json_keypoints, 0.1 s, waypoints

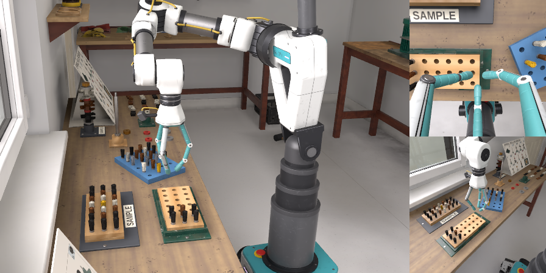R 427 -12 93, 0 1 -100, -55 -83 -1, 22, tips 0 -18 200, 15 9 199, -15 9 200. Base. Camera 690 1234 700, -26 -89 -37, -96 27 2
{"arm": {"points": [426.7, -13.2, 213.1, 438.5, 5.2, 93.2, 415.3, -29.9, 93.0], "thumb": [0.0, -17.6, 199.6], "index": [14.5, 8.6, 199.2], "middle": [-15.4, 9.0, 199.9]}, "base": [0.0, 0.0, 0.000]}

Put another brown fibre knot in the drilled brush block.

{"arm": {"points": [444.4, -125.1, 211.8, 449.6, -105.3, 91.8, 438.9, -144.8, 91.8], "thumb": [0.0, -17.5, 199.7], "index": [13.9, 8.1, 199.2], "middle": [-14.6, 8.1, 198.9]}, "base": [0.0, 0.3, 0.000]}
